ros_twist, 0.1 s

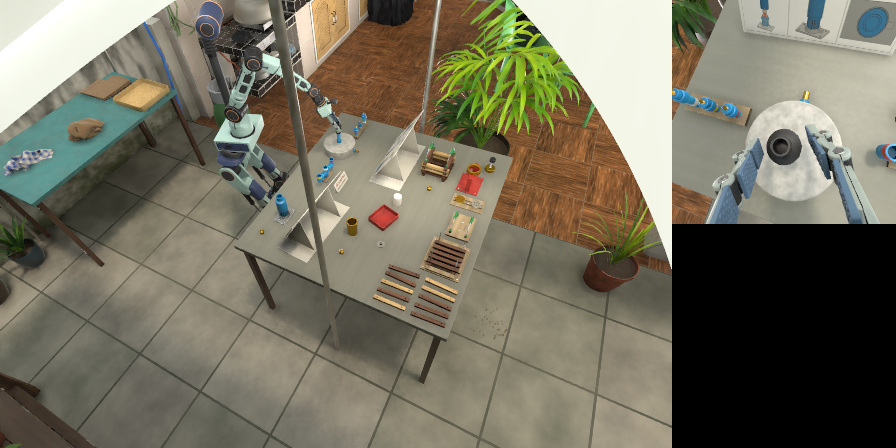R 585 124 188, 43 10 -90, 20 -98 -1, 60. Base. Camera 993 -1713 1638, -16 60 -79, 98 17 -7

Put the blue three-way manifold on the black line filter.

twist: {linear: {x: -0.006, y: -0.021, z: 0.229}, angular: {x: 0.00, y: 0.00, z: 0.00}}
gripper: {position: 0.060}
cmd_vel: {linear: {x: 0.000, y: 0.000}, angular: {z: 0.00}}
